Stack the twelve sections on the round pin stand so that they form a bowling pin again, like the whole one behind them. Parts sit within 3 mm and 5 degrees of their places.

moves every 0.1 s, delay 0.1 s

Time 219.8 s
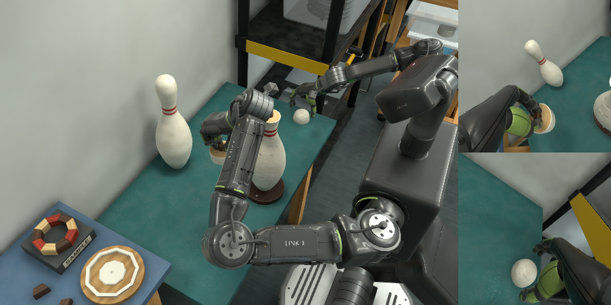C547 R569767555500600500430500572080t515499624i524594625m507594625r490540566l478539559e659697539 L493693441500600499580500440007t516465624i524444626m507442625r490457556l478458551e496679359

R500503499 L516471511500508500500e504479513
R501503500 L516472512500508500500e507473509
R501503499 L518478514501507500500
R501502499 L521485517501507500500
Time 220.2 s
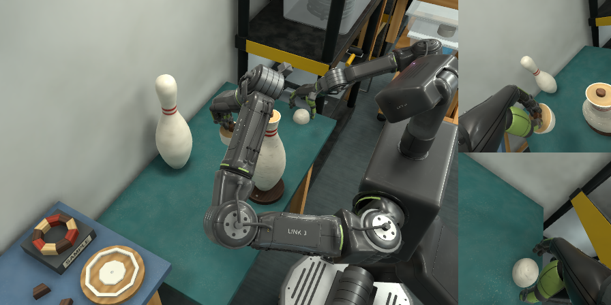C547 R569769555500600500430500572080t515499624i524594625m507594625r490540566l478539559e659697539 L500681447500600499572499431007t516465624i524444626m507442625r490457556l478458551e498669365

R500502499 L522492519500507500500
R500502500 L522497519500506500500
R500502500 L522499519501506499500
R500501499 L521498517501506499500
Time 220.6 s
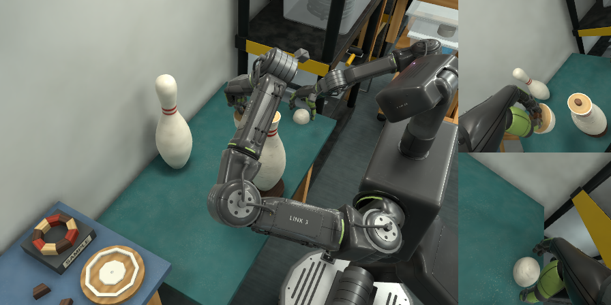C547 R569770555500600500430500572080t515499624i524594625m507594625r490540566l478539559e658698539 L510677455500600499565500424007t516465624i524444626m507442625r490457556l478458551e499665374

R499501499 L519498515500505500500e505492516
R500501499 L518497514500505500500
R500501499 L516498513
R500501498 L514498511501501500500
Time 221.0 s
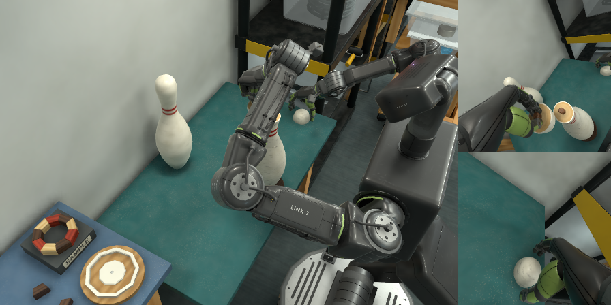C547 R569771555500600500430500572080t515499624i524594625m507594625r490540566l478539559e658698539 L518677463500600499558499419007t516465624i524444626m507442625r490457556l478458551e501662381

L512499509
R500500499 L511501507
L509502506
R500500499 L507502505
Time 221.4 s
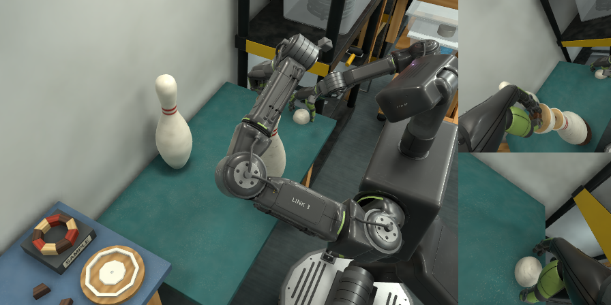C547 R569772555500600500430500572080t515499624i524594625m507594625r490540566l478539559e658699540 L524677468500600500558500418007t516465624i524444626m506442625r490457556l478458551e503661387

L505503503
L503504501
R500499499 L501504500
L500503499
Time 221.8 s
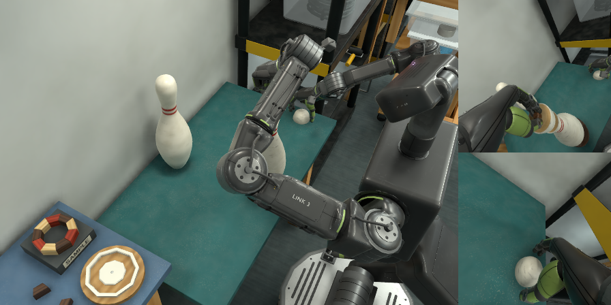C547 R569773555500600500430500572080t515499624i524594625m507594625r490540566l478539559e657699540 L526679470500600500558500418007t516465624i524444626m507442625r490457556l478458551e503661389

hold
L500500498
hold
hold
